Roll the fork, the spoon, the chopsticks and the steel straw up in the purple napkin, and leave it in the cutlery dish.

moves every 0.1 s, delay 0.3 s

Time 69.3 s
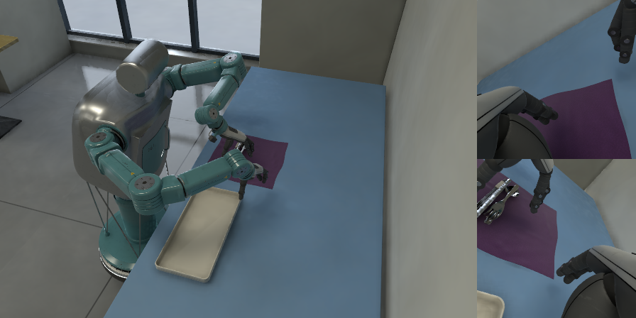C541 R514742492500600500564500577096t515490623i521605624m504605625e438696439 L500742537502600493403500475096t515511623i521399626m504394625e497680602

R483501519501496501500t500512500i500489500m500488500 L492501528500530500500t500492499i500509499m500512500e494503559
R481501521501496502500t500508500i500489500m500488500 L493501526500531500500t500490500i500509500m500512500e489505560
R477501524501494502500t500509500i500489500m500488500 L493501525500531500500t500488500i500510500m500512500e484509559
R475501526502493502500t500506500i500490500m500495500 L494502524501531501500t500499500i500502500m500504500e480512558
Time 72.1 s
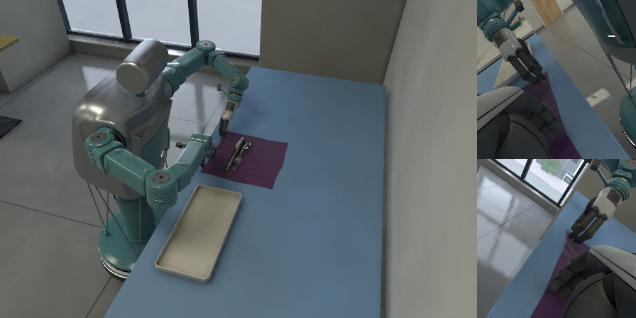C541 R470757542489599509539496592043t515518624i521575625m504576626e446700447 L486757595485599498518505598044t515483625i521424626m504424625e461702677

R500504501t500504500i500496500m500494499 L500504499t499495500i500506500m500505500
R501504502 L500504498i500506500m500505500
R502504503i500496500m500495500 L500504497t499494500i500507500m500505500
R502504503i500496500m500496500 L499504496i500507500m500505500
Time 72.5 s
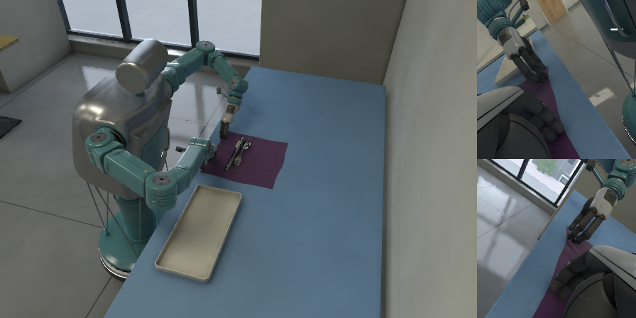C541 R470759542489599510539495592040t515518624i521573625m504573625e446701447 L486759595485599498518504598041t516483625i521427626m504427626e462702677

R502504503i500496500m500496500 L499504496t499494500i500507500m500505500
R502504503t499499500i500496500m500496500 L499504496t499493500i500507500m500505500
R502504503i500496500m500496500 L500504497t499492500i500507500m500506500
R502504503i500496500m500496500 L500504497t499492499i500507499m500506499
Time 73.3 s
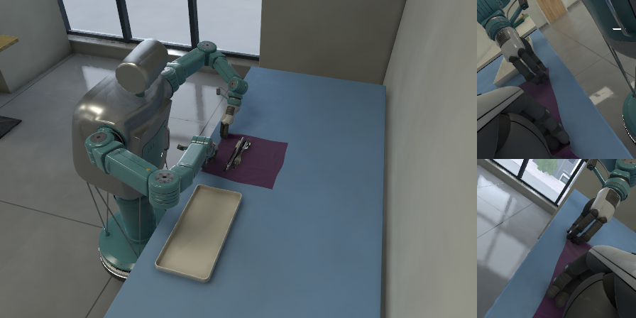C541 R471759545489599509539496592033t516515624i521563625m504562625e448701449 L486759592486599499518504598017t516474625i521444625m504440625e464702676

R503504503i500496500m500496500 L500503497t500496500i500506499m500504501
R503504503i500495500m500496500 L500503497t499495500m500504501
R502504503i500495500m500496500 L499504497t499495500m500504500
R502504503i500495500m500496500 L500503497t499495500m500504501
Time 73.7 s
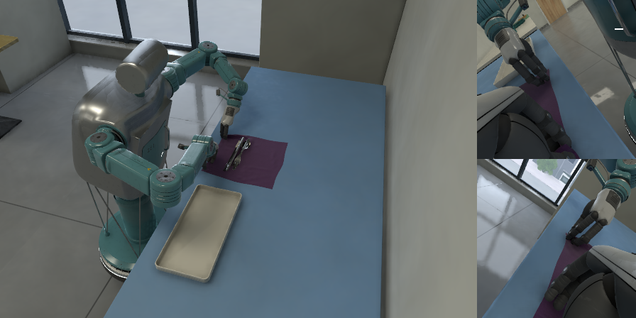C541 R472759546489599509539496592029t516514624i521558625m504557625e449701450 L486759591486599498518504598004t516468624i521451625m504447625e465702675

R502503502i500495500m500496500 Lm500504501
R502502501i500495500m500496501 L501501499t501487496i499507497m500502499
R503497500i500494499m500496500 L502497500t502475490i498516493m500506496
R504492499m500496500 L504492500t504466484i497522489m501509494
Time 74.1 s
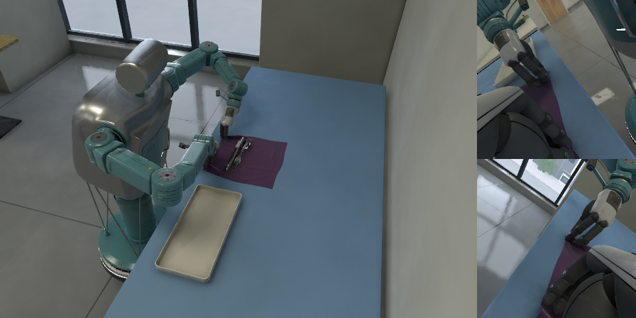C541 R472759547489599509539496592023t515515624i521553626m504552625e450701451 L485759589485599498518505598000t515465625i521451625m504452625e466701675

R505487498t501515498i499492497m500497498 L505487498i497522488
R505486498t502528494i498486493m500494496 L505486498t505467484
R504491499500501500500t503535489i497481489m501490494 L504491499t506467484
R502497499t500498502i501506502m500501502
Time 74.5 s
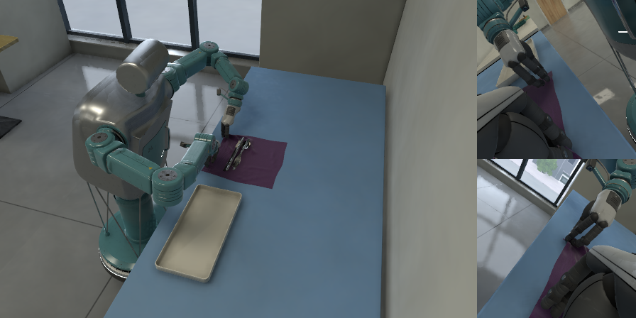C541 R474756547489599510539495592011t515521624i521546624m504547625e450700451 L487756589485599498518505598000t514463624i521453625m502453624e466701674

Rt501500503i500509503m500508504 L500500500
Rt501501502
Rt500506501
Rt500506500
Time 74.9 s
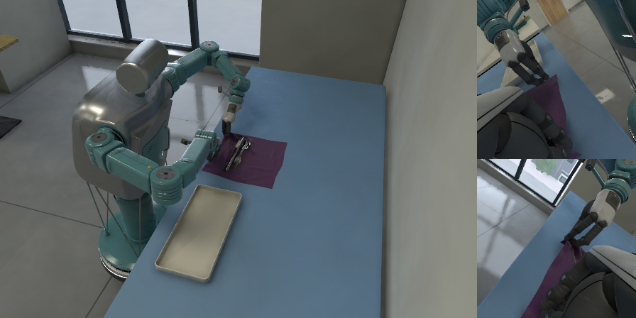C541 R475753546489599510539495592000t515532624i521546624m504546624e449699451 L488753589485599498518505598000t513462624i521453625m502453624e467700674

Rt500506500
Rt500506500
Ri500499500m500499500
Rt501515494i499490496m500495497
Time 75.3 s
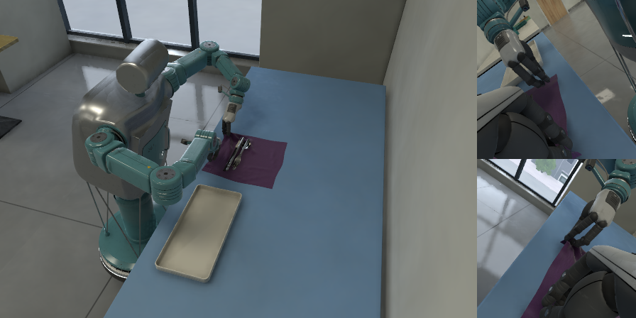C541 R475753546489599510539495592000t515538624i521551625m504550625e449699451 L488753589485599498518505598000t513462624i521453625m502453624e467700674

Rt502521490i499485493m500493496
Rt502512495i500491496m500497498
Rt501503499i499497499m501500500
Rt501500500i499499500m500501501
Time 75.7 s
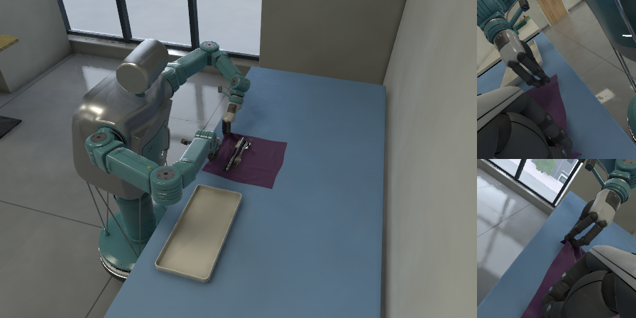C541 R475753546489599510539495592000t514543624i522550625m504548624e449699451 L488753589485599498518505598000t513462624i521453625m502453624e467700674

R499501500t500497500i499502500m500504501
R498501499t500487501i500513502m500510501
R498502499t500478501i501521501m500520501
R498502499500501500500t500479500i499519500m500522500
R497502499i499514499
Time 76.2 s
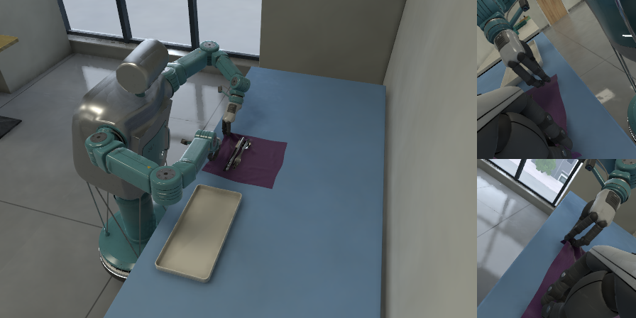C541 R475753546489599510539495592000t515541624i522551626m504550625e449699451 L488753589485599498518505598000t513462624i521453625m502453624e467700674

R497502499t500495500i499507499m500508500
R497502499t500499500m500503500
R498503499500501500500
R498502499
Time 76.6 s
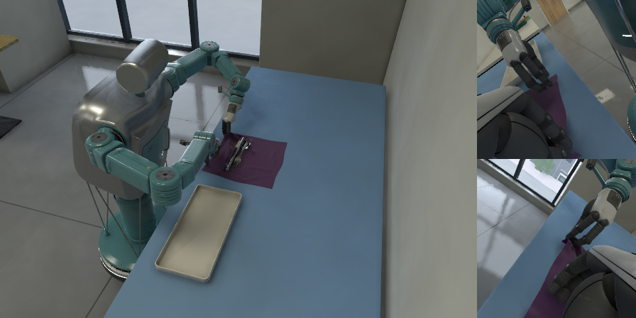C541 R473754546489599510540495591041t515518624i521574626m504574625e449699450 L488753589485599498518505598000t513462624i521453625m502453624e467700674

R497502499
R497502499500501500500e499497499
R498502498
R499505499
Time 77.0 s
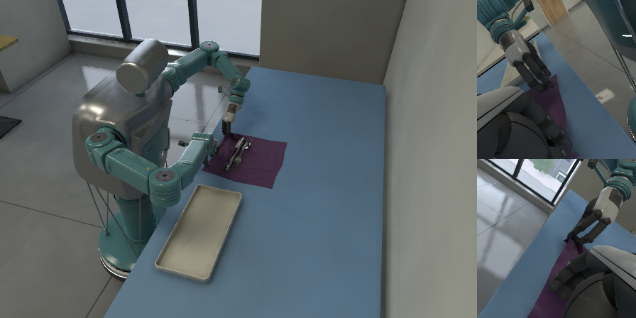C541 R473755545489599510541495591043t515518624i521576626m504576625e448700449 L488753589485599498518505598000t513462624i521453625m502453624e467700674

R499510500
R500511500
R500508500t500502500i500498500m500499500
R500506500t500506500i500494500m500495500
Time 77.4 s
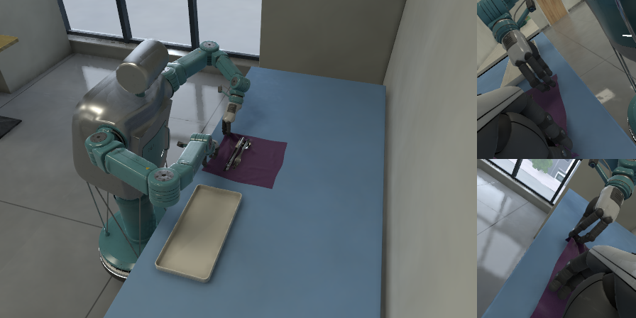C541 R472756545490599510542495591043t515518624i521576626m504576625e448700449 L488753589485599498518505598000t513462624i521453625m502453624e467700674

R501506501
R502506503t500505500i500494500m500495500
R502506504t500505500i500494500m500495500
R501506503i500494500m500495500
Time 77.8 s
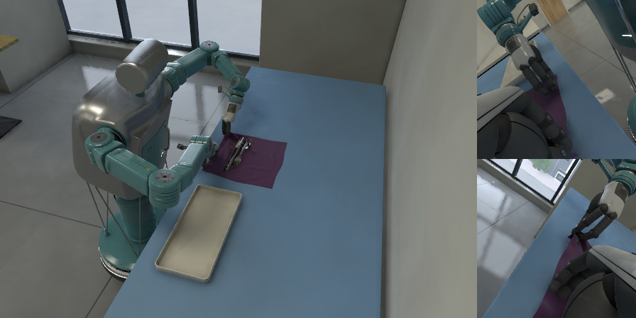C541 R472759545490599510542496591040t515518624i521572626m504573625e448701449 L488753589485599498518505598000t513462624i521453625m502453624e467700674

R501506503t499506500i500494500m500495500
R502506503i500494500m500495500
R502506504t500507500i500494500m500495500
R502506504t499508500i500494500m500495500
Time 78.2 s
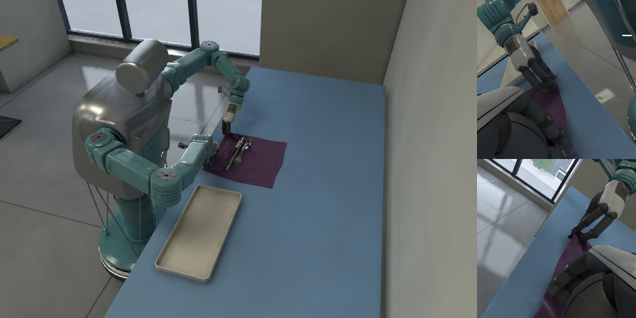C541 R472759546489599509542496591033t516518625i521566626m504567625e449701450 L488753589485599498518505598000t513462624i521453625m502453624e467700674

R502506503t499509500i500494500m500495500
R501506503t499510499i500493500m500495500
R501506503t499511499i500493499m500495500
R502506504t499510499i500493498m500495500
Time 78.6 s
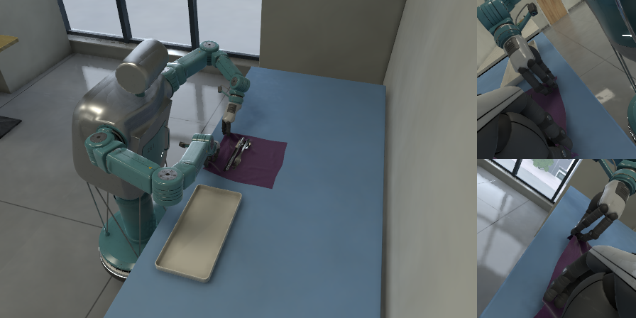C541 R473759547489599509542496591025t516519625i521558626m504561625e450701452 L488753589485599498518505598000t513462624i521453625m502453624e467700674

R502506503t499508499i500494498m500495500
R501505503t499507499m500495500
R501505503t499506500m500496501
R501504502m500496501
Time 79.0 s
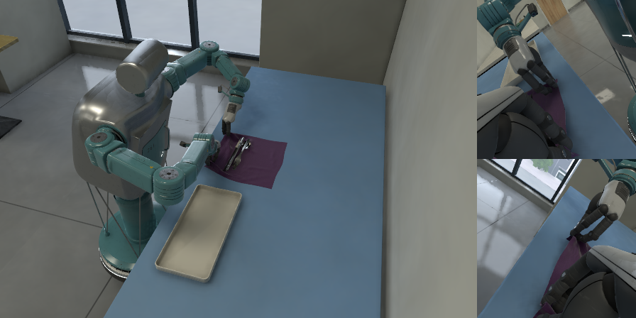C541 R474759549490599509542496591007t516529625i521549625m504553625e451701453 L488753589485599498518505598000t513462624i521453624m502453624e467700674

R501503500t500506500
R502500499t501510497i499496499m500498499
R503494498t502522492i498487495m500494497
R504488498t504532485i497479490m501490494
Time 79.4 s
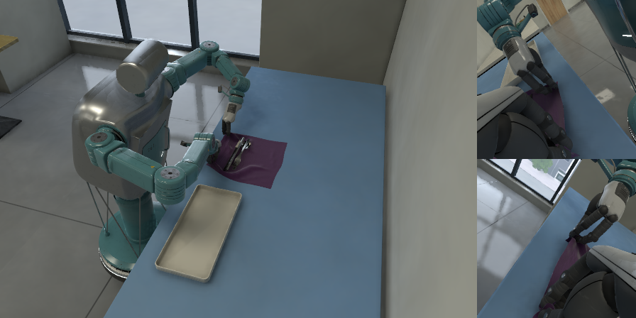C541 R474759550490599510542495591000t515533625i522548625m504548625e451702454 L488753589485599498518505598000t513462624i521453624m502453624e467700674

R505485498t504532485i498478489
R505489499
hold
Rt504533484i497479488m501490494
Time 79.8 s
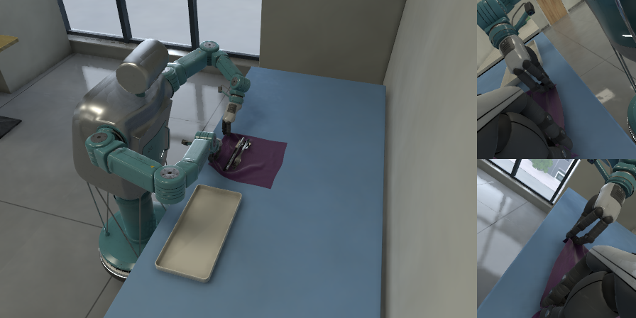C541 R475756549490599510542495591000t514537624i519548625m503546625e451700453 L488753589485599498518505598000t513462624i521453624m502453624e467700674

hold
Rm501490494
hold
R500499500t504532485i496479489 L501499499
